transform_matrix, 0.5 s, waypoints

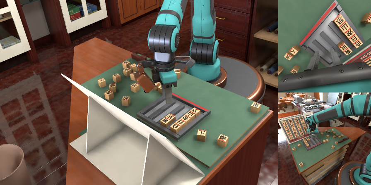R 568 390 789, 0 0 -100, 32 95 0, 36. Camera 1037 1113 1430, -36 -73 -58, -86 51 -9
matrix: -0.947 0.322 -0.001 0.568 0.322 0.947 0.004 0.390 0.002 0.004 -1.000 0.789; gripper: 0.036

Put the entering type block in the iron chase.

matrix: -0.397 0.918 -0.002 0.522 0.918 0.397 0.000 0.298 0.001 -0.002 -1.000 0.787
